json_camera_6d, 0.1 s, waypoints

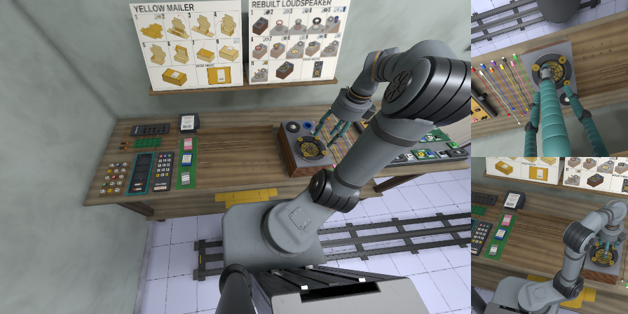R 388 -87 672, 0 52 85, -84 47 -28, 68. Base. Camera 1613, 0 -53 -85
{"arm": {"position": [0.388, -0.087, 0.672], "rotation": [0.545, 0.713, -0.441, -0.839, 0.466, -0.282], "gripper": 0.068}, "base": [0.000, 0.000, 0.000]}

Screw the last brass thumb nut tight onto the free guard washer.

{"arm": {"position": [0.370, -0.098, 0.666], "rotation": [0.840, 0.462, -0.286, -0.543, 0.710, -0.448], "gripper": 0.071}, "base": [0.000, -0.001, 0.000]}
